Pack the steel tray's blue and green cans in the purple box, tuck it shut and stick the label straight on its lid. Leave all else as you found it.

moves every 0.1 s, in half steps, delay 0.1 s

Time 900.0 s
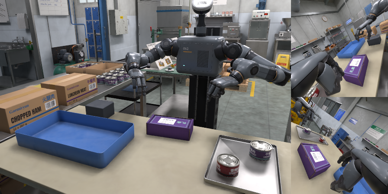C519 R493589524506594467517466407060t517509624i527585625m506585625r487540567e473581646 L572589496459591500582538543000t523457581i523453624m506456575r487460567e683578555

hold
L500500500
hold
R503498501
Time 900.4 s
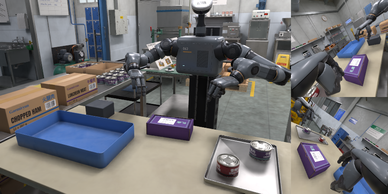C519 R492589524506594467517466407060t517509624i527585625m506585625r487540567e473581646 L571589496459591500582537543000t523457581i523453624m506456575r487460567e683578555

R503498503
R502496506
R502496506
hold
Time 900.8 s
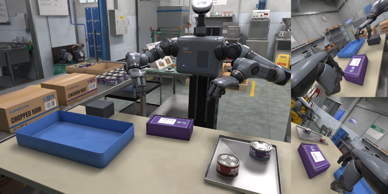C519 R492588525506594467517466407060t517509624i527585625m506585625r487540567e473581647 L572589496459591500582537543000t523457581i523453624m506456575r487460567e683578555

hold
hold
Li500499500
Lt500499507i501490503m500500505
Lt498510530i502473505m500497521
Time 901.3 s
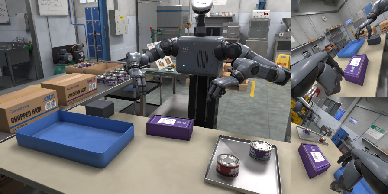C519 R493588525506594467517466407060t517509624i527585625m506585625r487540567e473581647 L572589496459591500582537543000t523457581i523453624m506457575r487460567e683578555

Lt495535542i504453502m500474542
Lt494554532i504455499m500442542
Lt496546513m500441526
Lt499524500i502483496m500468507
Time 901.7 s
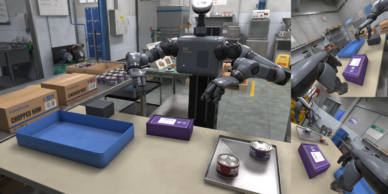C519 R493588525506594467517466407060t517509624i527585625m506585625r487540567e473581647 L572589496459591500582537543067t518497625i528408627m506418624r487460567e683578555

Lt500509498i501489497m500486499
hold
hold
Lm500498500
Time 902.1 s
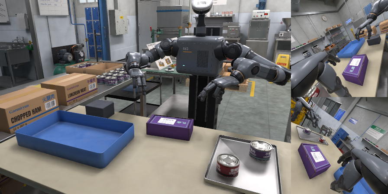C519 R493588525506594467517466407060t517509624i527585625m506585625r487540567e473581647 L572589496459591500582537543096t517512622i529394624m506394625r487460567e683578555

hold
hold
hold
hold
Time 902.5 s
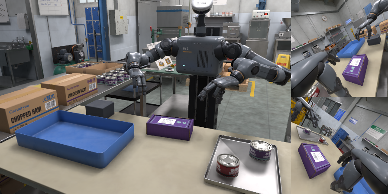C519 R493588525506594467517466407060t517509624i527585625m506585625r487540567e473581647 L572589496459591500582537543096t517512622i529394623m506393625r487460567e683578555

hold
hold
hold
hold
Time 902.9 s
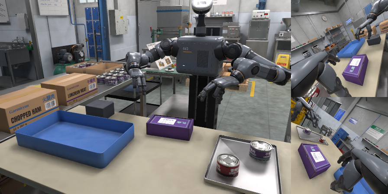C519 R493588525506594467517466407060t517509624i527585625m506585625r487540567e473581647 L572589496459591500582537543096t517512622i529394623m506393625r487460567e683578555

done
